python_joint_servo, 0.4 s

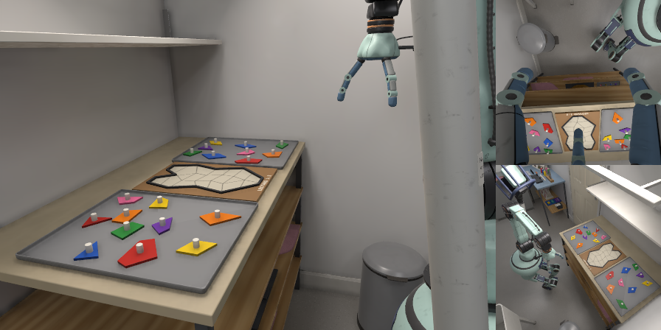R joints 41 -10 104 7 77 -132, 274 -211 282, 0 0 -100, 0 100 0, 142, tips 0 -82 147, 71 41 147, -71 41 147. Torso joints 154. Base. Camera -196 567 404, 75 -58 -33, -62 -78 -4
arm.servo_j([0.717, -0.176, 1.819, 0.131, 1.351, -2.307])
arm.gripper.move(0.142)
arm.move_thumb(0.000, -0.082, 0.147)
arm.move_index(0.071, 0.041, 0.147)
arm.move_middle(-0.071, 0.041, 0.147)
torso.move(0.154)
base.move(0.000, 0.000, 0.000)

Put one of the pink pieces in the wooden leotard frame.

arm.servo_j([0.717, -0.177, 1.820, 0.132, 1.351, -2.308])
base.move(0.066, -0.052, 0.179)
